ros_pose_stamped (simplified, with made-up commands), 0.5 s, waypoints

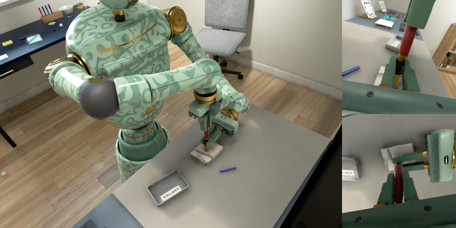R 459 2 157, 0 0 -100, -3 100 0, 15. L 460 1 74, 3 -99 -16, -100 -3 1, 13. Base. Camera 813 -428 741, -57 46 -68, 70 70 -11
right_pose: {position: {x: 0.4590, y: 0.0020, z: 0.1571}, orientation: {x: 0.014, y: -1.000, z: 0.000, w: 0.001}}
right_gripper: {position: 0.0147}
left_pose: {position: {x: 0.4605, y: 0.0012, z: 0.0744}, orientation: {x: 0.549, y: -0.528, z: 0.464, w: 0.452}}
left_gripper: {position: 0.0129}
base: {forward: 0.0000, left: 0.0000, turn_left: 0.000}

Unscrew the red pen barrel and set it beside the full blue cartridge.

right_pose: {position: {x: 0.4599, y: 0.0022, z: 0.1632}, orientation: {x: 0.012, y: -1.000, z: 0.000, w: 0.001}}
right_gripper: {position: 0.0102}
left_pose: {position: {x: 0.4603, y: 0.0016, z: 0.0740}, orientation: {x: 0.550, y: -0.528, z: 0.464, w: 0.451}}
left_gripper: {position: 0.0076}
base: {forward: -0.0001, left: 0.0000, turn_left: 0.000}
